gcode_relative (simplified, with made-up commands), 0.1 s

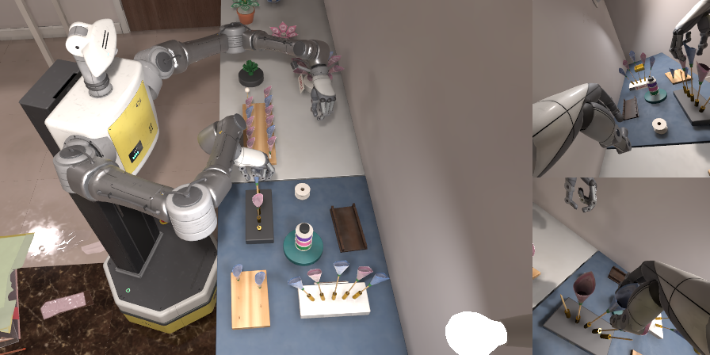R 492 48 250, 3 -1 -100, 94 33 3, 36, tips 14 23 134, 25 75 135, 7 76 135, -11 45 65. L 622 366 244, -4 -34 -94, -64 73 -24, 4, tips 17 -36 122, 18 -65 124, 7 -47 80, -11 -44 71. Base. Camera 811 -779 1397, -20 57 -79, 96 29 -3

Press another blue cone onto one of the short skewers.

T1 G91 G1 X0.0 Y0.0 Z0.0 A0.0 B0.0 C0.0 S48.7
T1 M100 (ring) 0.0 -1.0 2.2
